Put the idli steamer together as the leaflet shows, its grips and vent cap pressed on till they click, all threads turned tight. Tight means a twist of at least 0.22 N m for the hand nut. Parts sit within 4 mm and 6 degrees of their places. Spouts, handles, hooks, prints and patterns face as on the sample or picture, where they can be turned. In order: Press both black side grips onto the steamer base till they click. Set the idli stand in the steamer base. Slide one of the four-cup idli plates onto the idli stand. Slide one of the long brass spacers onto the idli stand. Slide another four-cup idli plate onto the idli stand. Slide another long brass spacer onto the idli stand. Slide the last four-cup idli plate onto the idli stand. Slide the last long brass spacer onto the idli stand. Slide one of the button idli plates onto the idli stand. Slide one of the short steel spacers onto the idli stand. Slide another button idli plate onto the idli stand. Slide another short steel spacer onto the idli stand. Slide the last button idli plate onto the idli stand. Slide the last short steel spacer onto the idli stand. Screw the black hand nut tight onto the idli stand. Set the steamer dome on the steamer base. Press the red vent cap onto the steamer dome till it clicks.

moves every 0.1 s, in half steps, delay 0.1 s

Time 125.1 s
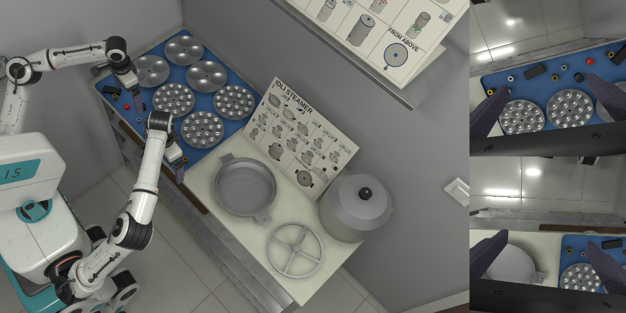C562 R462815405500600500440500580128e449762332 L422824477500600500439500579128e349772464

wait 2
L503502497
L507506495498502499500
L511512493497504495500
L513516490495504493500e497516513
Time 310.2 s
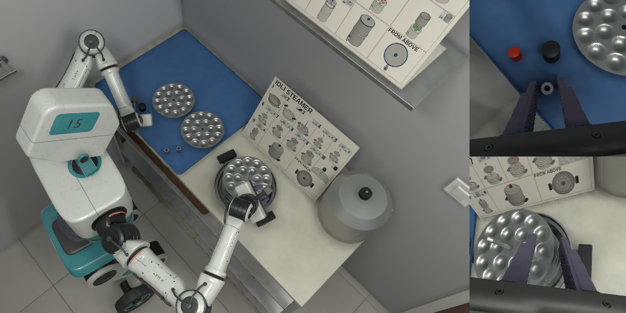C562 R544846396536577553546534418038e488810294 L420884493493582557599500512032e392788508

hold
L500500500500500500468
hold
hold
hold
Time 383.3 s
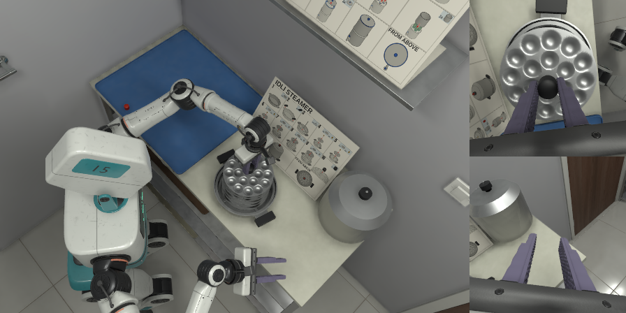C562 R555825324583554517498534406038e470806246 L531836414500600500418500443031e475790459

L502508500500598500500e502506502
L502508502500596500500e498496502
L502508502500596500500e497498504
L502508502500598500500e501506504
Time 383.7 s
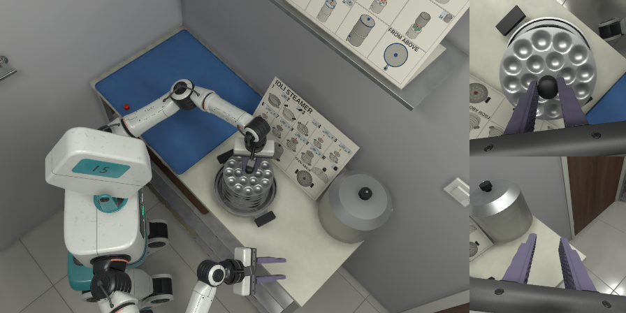C562 R555825324583554517498534406038e470806246 L531836414500600500402500522031e475789459

L504508501500598500500
L504508501500598500500e500502500
L504508501500598498500e498494502
L504508501500598498500e500500502
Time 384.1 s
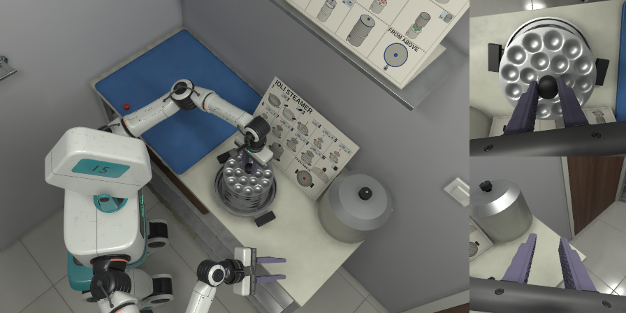C562 R555825324583554517498534406038e470806246 L531836414500600500436500577031e475790459

L504508501500598500500
L504508501500596500500
L504508499500596498500
L504508499500592498500
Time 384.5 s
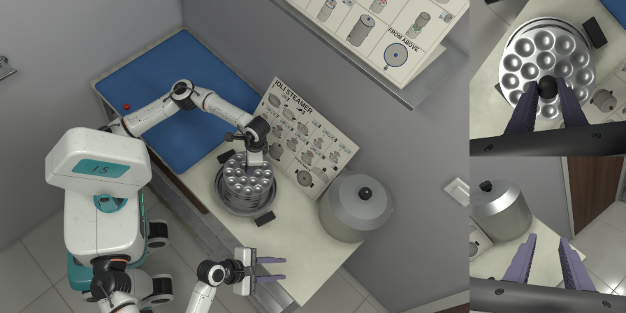C562 R555825324583554517498534406038e470806246 L531836414500600500513500599031e475791459

L504508499500558500500
hold
hold
hold
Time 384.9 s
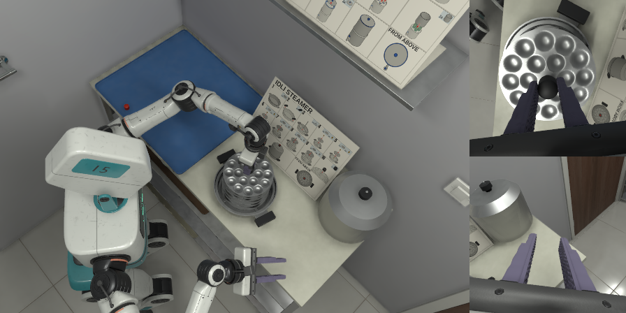C562 R555825324583554517498534406038e470806246 L531836415500600500545500589031e476792459

L502500500
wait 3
L500500500
hold
hold
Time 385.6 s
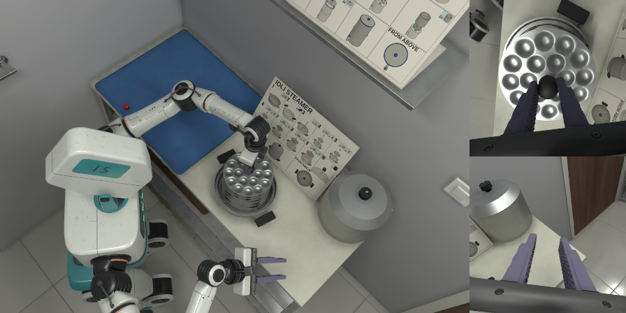C562 R555825324582554517498534406038e470806246 L531836415500600500545500589031e476792459

hold
L500500500500500500511
hold
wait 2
L500502500500490500500
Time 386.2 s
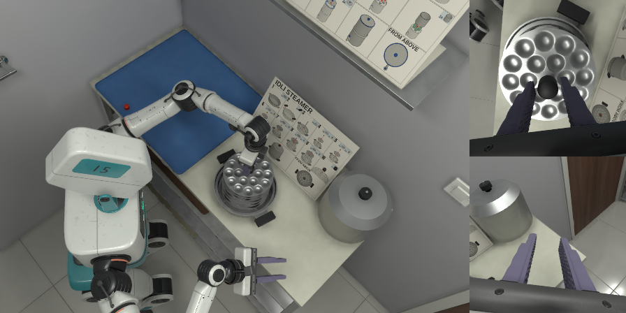C562 R555825324582554517498534406038e470806246 L531836415500600500545500589042e476792459

L502504498500450500500
L502506498500412500500
L502504498500396500500
L500500500500394500500
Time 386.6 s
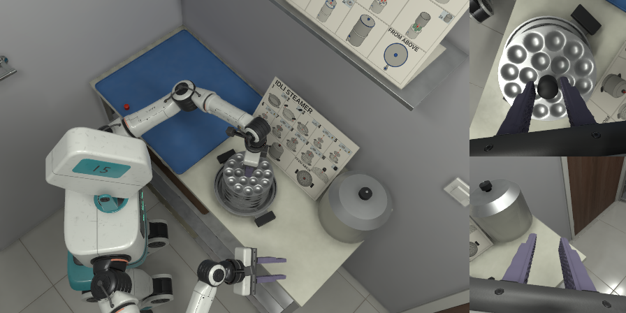C562 R555825324582554517498534406038e470806246 L531837414500600500511500599042e476792459

L500500500500392500500
L500500500500392500500e494486499
L500498500500394500500
L500498500500394500500
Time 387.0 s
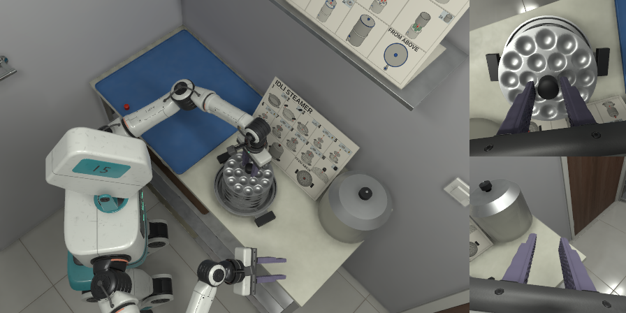C562 R555825324582554517498534406038e470806246 L532837414500600500428500569042e474789459

L500500500500392500500
L500500500498392500500
L500500500498394500500e492484500
L500500500500394500500
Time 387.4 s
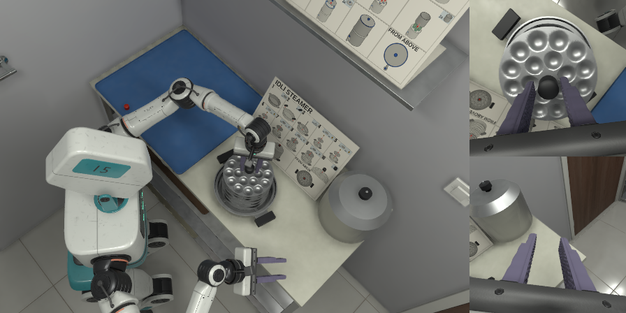C562 R555825324582554517498534406038e470806246 L532837414500600500400500494042e473786459

L500498500500392500500
L500500500500392500500
L500500502500392500500
L500500500500394500500
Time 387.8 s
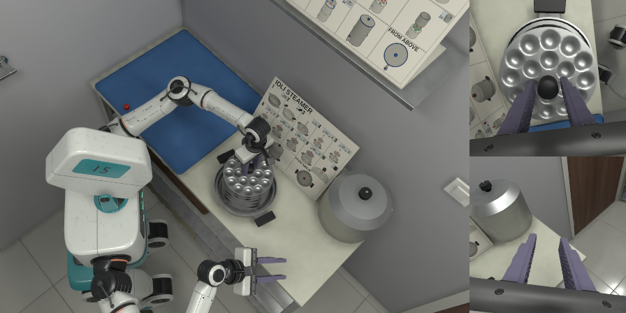C562 R555825324582554517498534406038e470806246 L532837414500600500429500430042e472784458

L500500500500394500500e491482494
L500498498500392500500
L500498498500392500500
L500500500500394500500
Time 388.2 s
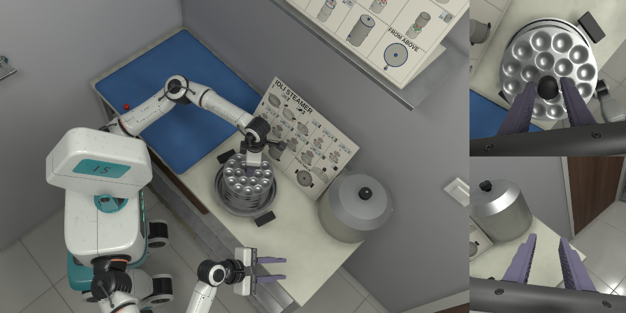C562 R555825324582554517498534406038e470806246 L532837414500600500513500401042e471780457

L500500500500394500500
L500500500500392500500
L500500500500392500500e489478492
L500500500500394500500
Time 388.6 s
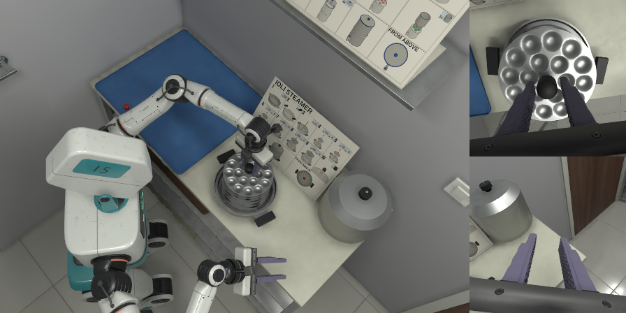C562 R555825324582554517498534406038e470806246 L532837414500600500582500442042e469777455

L500498500500394500500
L500500500500392500500
L500500502500392500500
L500500500500404500500
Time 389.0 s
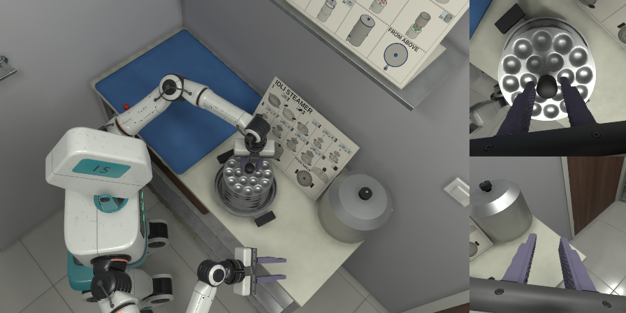C562 R555825324582554517498534406038e470806246 L532837414500600500599500510042e467774453

L498498500500444500500
L500500500500482500500
hold
L500500500500500500460
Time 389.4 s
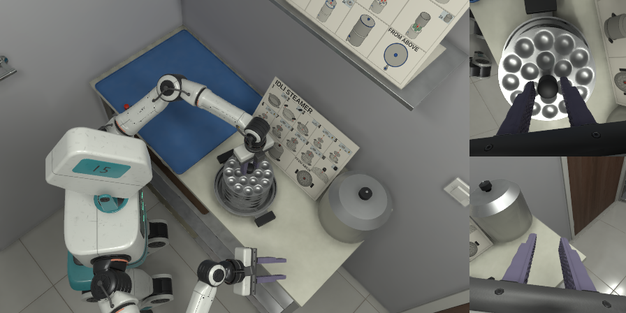C562 R555825324582554517498534406038e470806246 L531836414500600500584500554042e466772452

L500500500500500500460
L500500500500502500460
L500500500
L500500500500500500500
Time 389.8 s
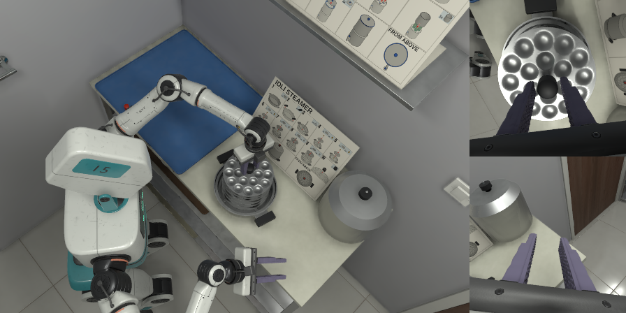C562 R555825324582554517498534406038e470806246 L531837414500600500585500553032e466772452

L500500500500500500490
L500500500500510500490
L500500500500550500490
L500500500500588500500
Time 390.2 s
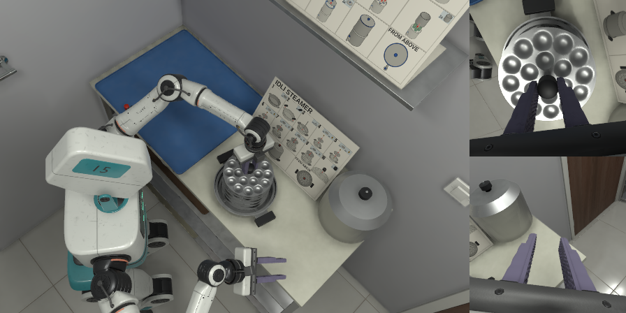C562 R555825324582554517498534406038e470806246 L531837414500600500589500546031e466772452

L500500500500604500500e507514507
L500500500500608500500
L500500500500608500500
L500500500500608500500
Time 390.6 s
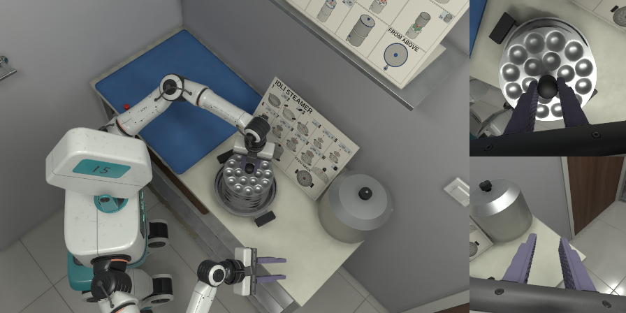C562 R555825324582554517498534406038e470806246 L531837414500600500595500469031e468775454

L500500500500608500500
L502500500500608500500
L502500500500608500500
L502500500500608500500e505510505
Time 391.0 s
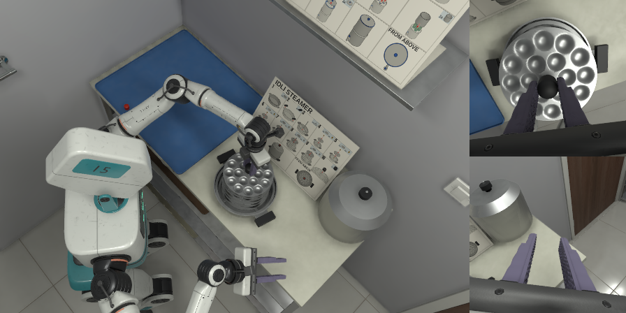C562 R555825324582554517498534406038e470806246 L531837414500600500532500405031e471781457

L502500500500608498500
L502500500500608498500
L502500500500606500500
L502500498500606500500
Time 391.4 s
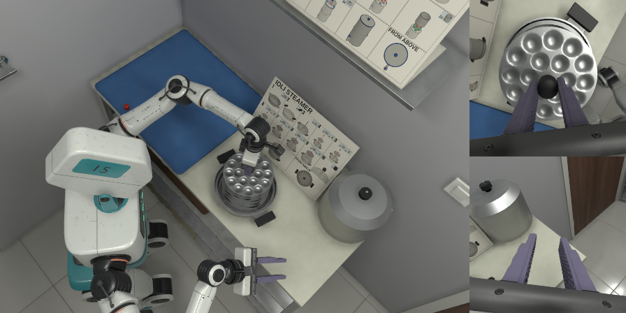C562 R555825324582554517498534406038e470806246 L531837414500600500461500408031e472782458

L502500498500608498500
L502500498500608498500
L502500498500608498500e504508501
L500500498500608498500
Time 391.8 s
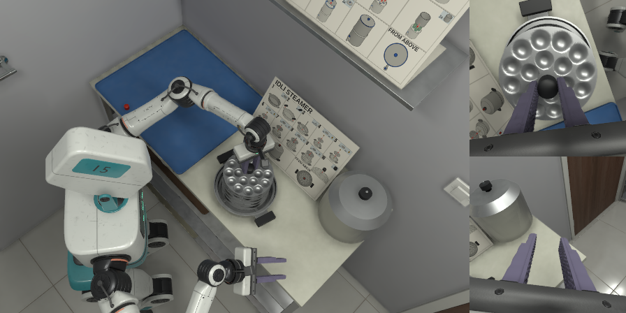C562 R555825324582554517498534406038e470806246 L531837414500600500406500466031e473786459

L500500498500608498500
L500500498500608498500
L500500498500608498500
L500500498500608498500
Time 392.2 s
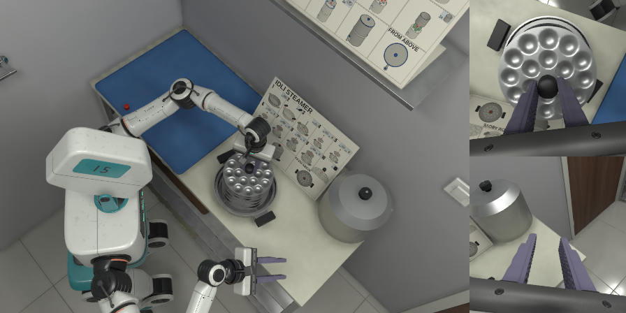C562 R555825324582554517498534406038e470806246 L531837415500600500411500546031e474789459

L500500498500608500500e502506500
L500500498498608500500
L500500498498608500500
L500500500500608500500
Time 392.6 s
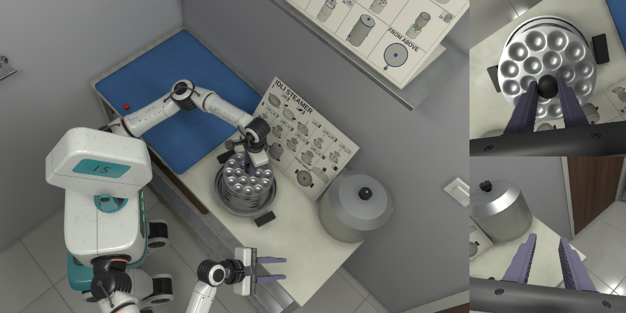C562 R555825324582554517498534406038e470806246 L531837414500600500483500599031e475791459

L500500500500608500500
L500500500500598500500
L500500500500558500500
hold
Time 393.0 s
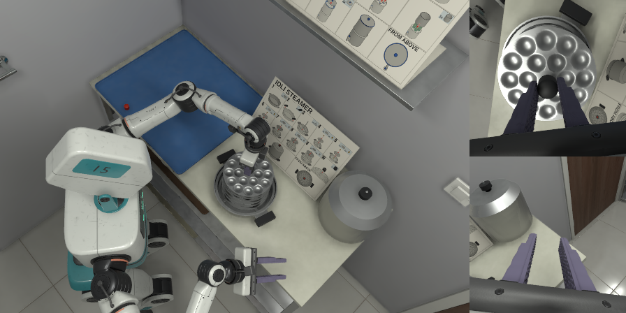C562 R555825324582554517498534406038e470806246 L531837414500600500546500589031e476793459

L500500500500502500500
hold
L500500500500500500510
hold
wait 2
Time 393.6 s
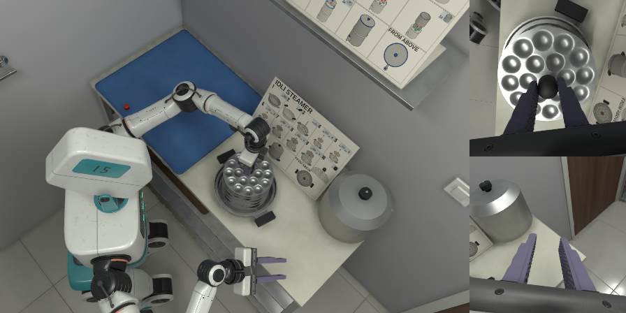C562 R555825324582554517498534406038e470806246 L531837414500600500548500587040e476793459

L500500500500490500500
L500500500500450500500
L500500500498410500500e494484501
L500498500498394500500e485468501
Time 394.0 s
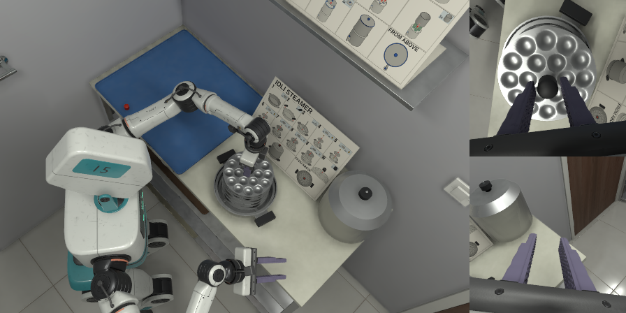C562 R555825324582554517498534406038e470806246 L531837414500600500533500594041e476793459

L500498500500392500500
L500500498500394500500
L500500500500394500500e494486499
L500500500498392500500
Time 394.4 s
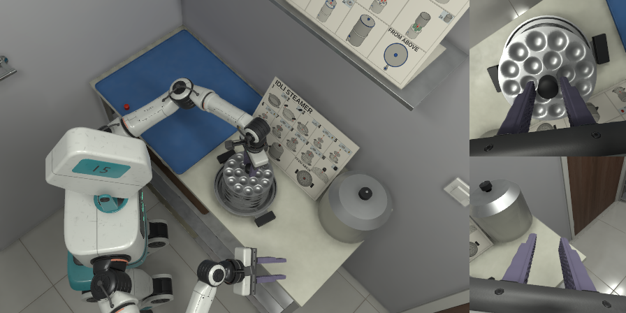C562 R555825324583554517498534406038e470806246 L531837414500600500454500589041e474788459

L500500500498392500500
L500500500500392500500
L500500500500392500500e493482495
L500500500500392500500
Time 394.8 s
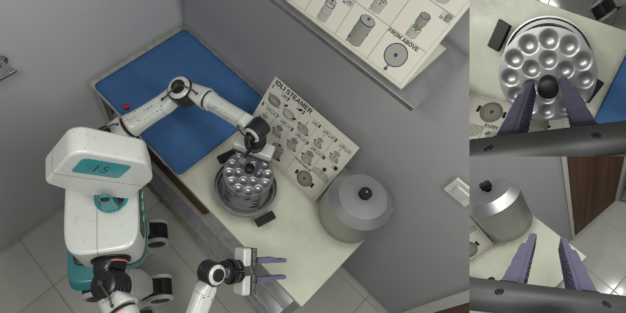C562 R555825324582554517498534406038e470806246 L532837414500600500404500527041e473785459

L500498500500392500500
L500500500498392500500
L500500500498394500500
L500500500500394500500e491482492
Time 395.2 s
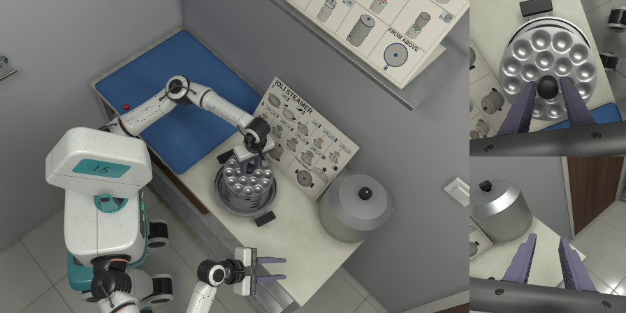C562 R555825324582554517498534406038e470806246 L531837414500600500415500447041e471782458

L500500500500392500500
L500500500500392500500
L500500500500392500500
L500500500500392500500
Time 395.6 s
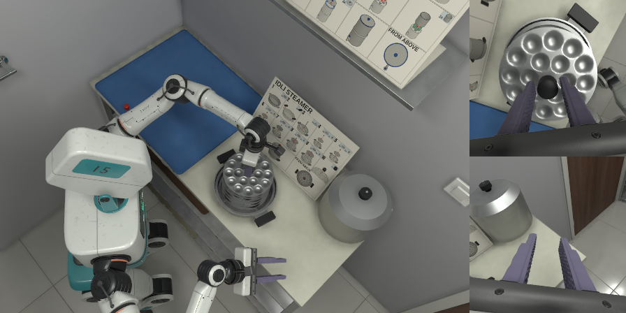C562 R555825324582554517498534406038e470806246 L531837414500600500481500402041e470779456

L500500500500392500500
L500500500500392500500
L500500500500394500500
L500500500500394500500
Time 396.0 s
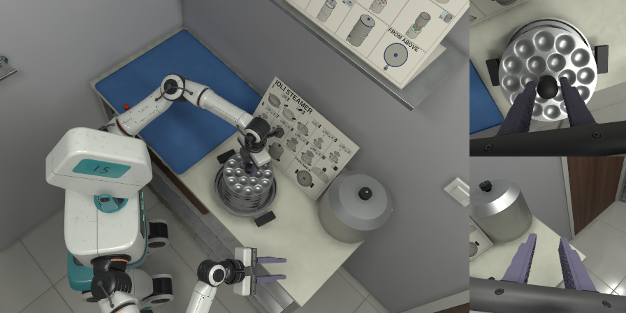C562 R555825324582554517498534406038e470806246 L531837414500600500560500420041e468776455

L500500500500392500500
L500500500500392500500
L500500500500392500500e489478484
L500500500500392500500
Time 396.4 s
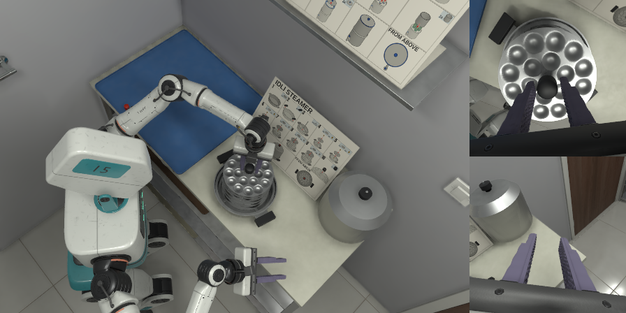C562 R555825324582554517498534406038e470806246 L532837414500600500599500489041e467772452

L500498500500404500500
L500500500500444500500
L500500500500482500500
hold
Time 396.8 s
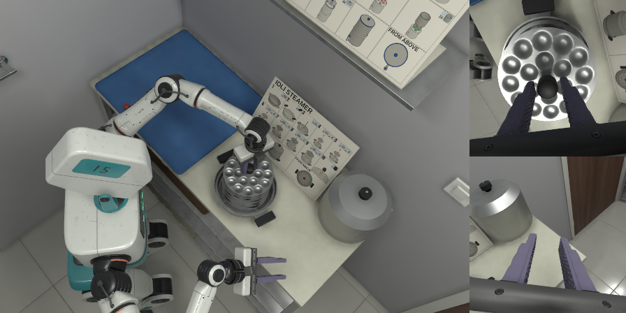C562 R555825324582554517498534406038e470806246 L532837414500600500585500553041e465769449

L500500500500500500460
hold
hold
hold
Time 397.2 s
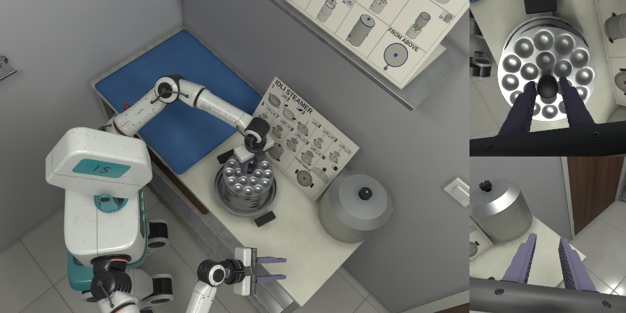C562 R555825324582554517498534406038e470806246 L531837414500600500585500553032e465769449

L500500500500512500500
L500500500500550500500
L500500500500588500500
L500500500500606500500
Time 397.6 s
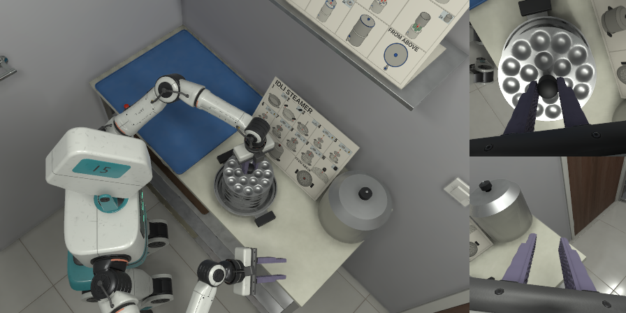C562 R555825324582554517498534406038e470806246 L531837414500600500593500538031e465770450

L500500500500608500500
L500500500500608500500e508514510
L500500500500608500500
L502500500500606500500
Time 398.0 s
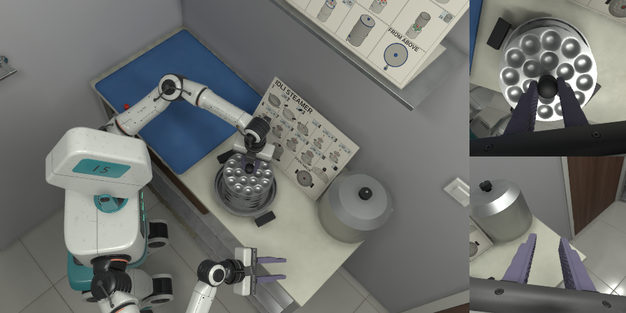C562 R555825324582554517498534406038e470806246 L531837414500600500586500449031e468774454

L502500500500606500500
L502500500500608500500
L502500500500608500500
L502500500500608498500
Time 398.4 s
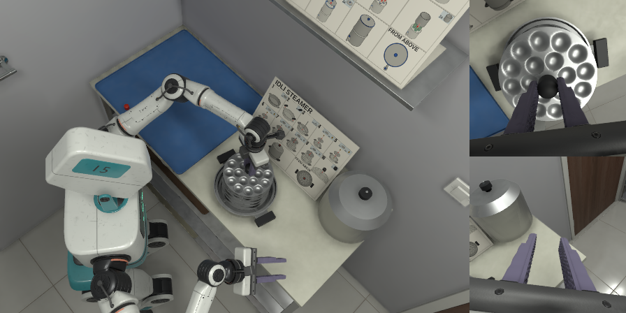C562 R555825324582554517498534406038e470806246 L531837414500600500532500405031e469778456

L502500500500608498500e505510503
L502500498500608500500
L502500498500608498500
L502500498500608498500
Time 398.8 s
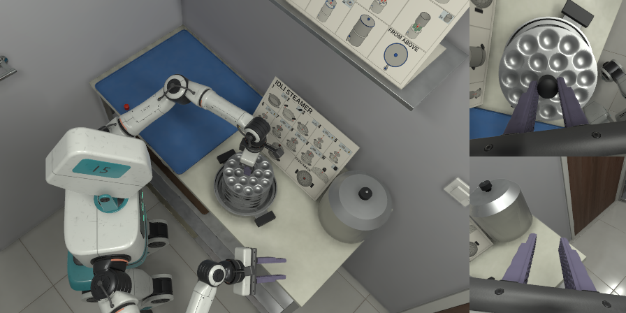C562 R555825324582554517498534406038e470806246 L531837415500600500443499418031e471782458

L502500498500608498500
L502500498500608498500
L502500498500608498500e504508503
L500500498500608498500
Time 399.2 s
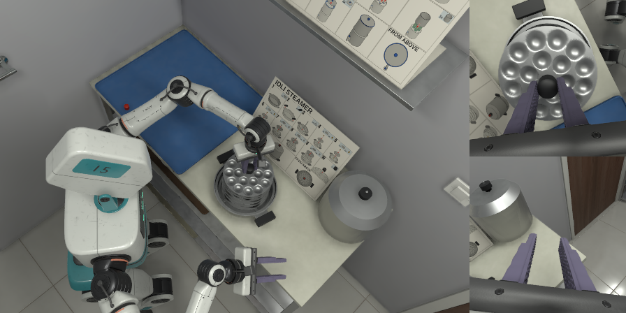C562 R555825324582554517498534406038e470806246 L531837415500600500403500476031e473785458

L500500498500608498500
L500500498500608498500
L500500498500608500500
L500500498500608500500
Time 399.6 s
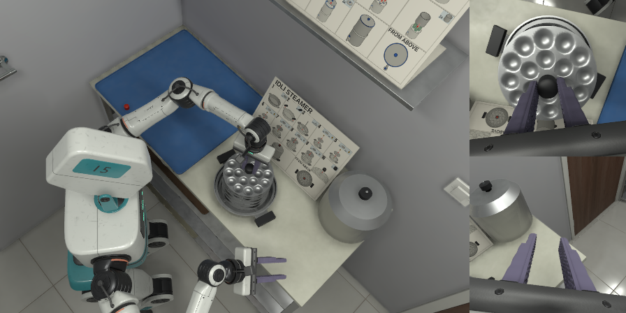C562 R555825324582554517498534406038e470806246 L531837415500600500417500555031e474788459

L500500498498608500500e501506504
L500500498500608500500
L500500498500608500500
L500500500498608500500
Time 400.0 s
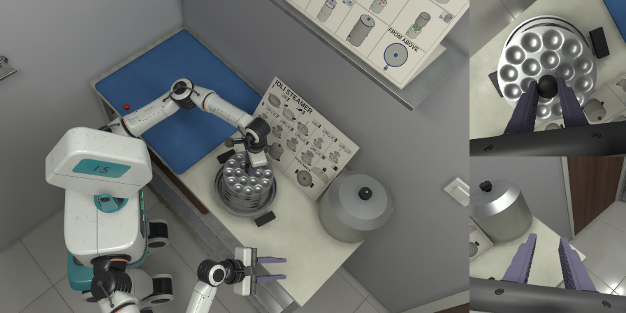C562 R555825324582554517498534406038e470806246 L531837414500600500494500600031e475790459

L500500500500596500500
L500500500500556500500
L500500500500520500500
hold
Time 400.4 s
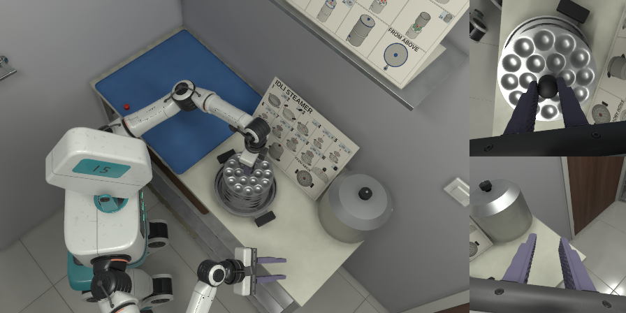C562 R555825324582554517498534406038e470806246 L531837414500600500547500588031e476792459

hold
L500500500500498500511
hold
hold
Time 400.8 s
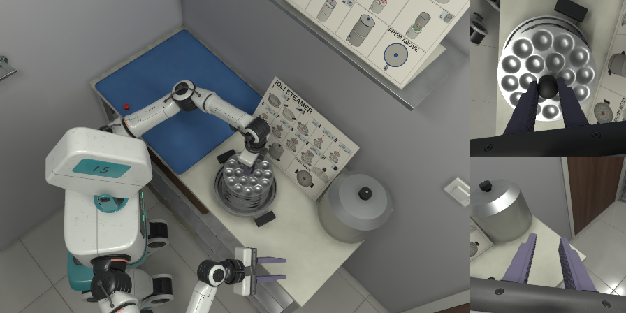C562 R555825324582554517498534406038e470806246 L531837414500600500549500587031e476792459

hold
hold
hold
L500500500500490500500
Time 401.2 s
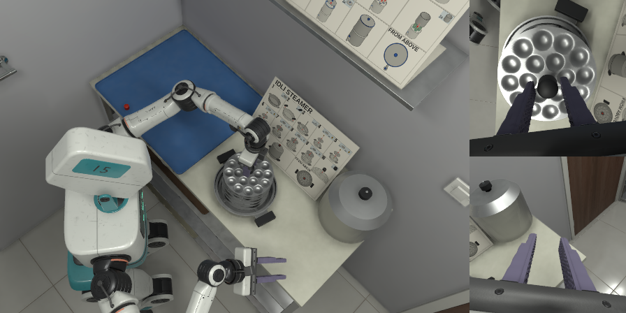C562 R555825324582554517498534406038e470806246 L531837414500600500549500587042e476792459

L500500500500450500500
L500500500500412500500
L500500500498396500500e494486501
L500500500498392500500
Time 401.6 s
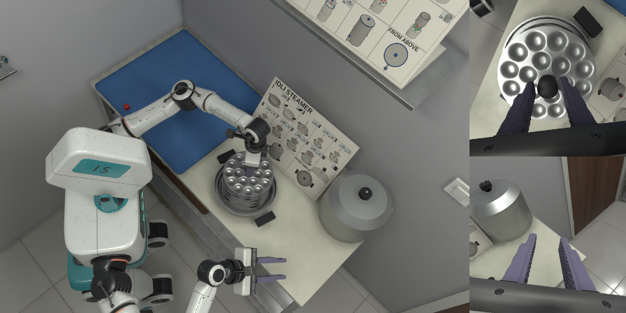C562 R555825324582554517498534406038e470806246 L532837414500600500494500600042e475790459

L500500500500390500500
L500500500500392500500
L500500500500392500500
L500500500498392500500e492484500
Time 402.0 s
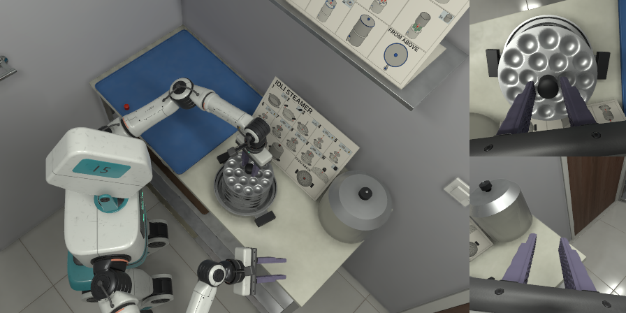C562 R555825324582554517498534406038e470806246 L531837414500600500422500563042e474788459

L500500500498392500500
L500498500500392500500
L500500500500392500500
L500500500500392500500
